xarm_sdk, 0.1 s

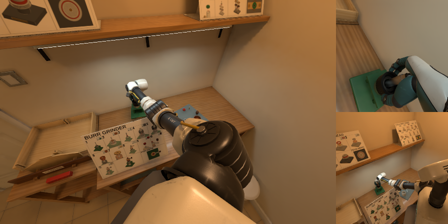R 636 -461 145, 0 0 -100, 100 -6 0, 57, tips 16 11 124, 24 84 125, 6 82 125, -10 40 66, -22 39 60. Base. Head -55 49. Camera 38 -70 772, 38 -54 -75, -82 -58 0
arm.set_servo_cartesian([636.4, -460.9, 144.9, -180.0, 0.2, 86.5])
arm.set_gripper_position(502)
arm.move_thumb(15.9, 11.3, 124.4)
arm.move_index(24.2, 83.7, 125.3)
arm.move_middle(6.1, 82.3, 125.3)
arm.move_ring(-9.7, 40.0, 66.2)
arm.move_little(-21.7, 38.7, 59.6)
base.move(0.0, 0.0, 0.0)
head.move(-54.7, 48.5)

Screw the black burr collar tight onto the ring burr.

arm.set_servo_cartesian([636.4, -460.7, 145.0, -179.9, 0.1, 76.9])
arm.set_gripper_position(353)
arm.move_thumb(14.8, 23.6, 123.4)
arm.move_index(23.1, 78.1, 125.3)
arm.move_middle(6.1, 79.0, 124.3)
arm.move_ring(-9.8, 40.5, 63.6)
arm.move_little(-20.7, 39.7, 57.5)
base.move(-0.1, 0.0, 0.0)
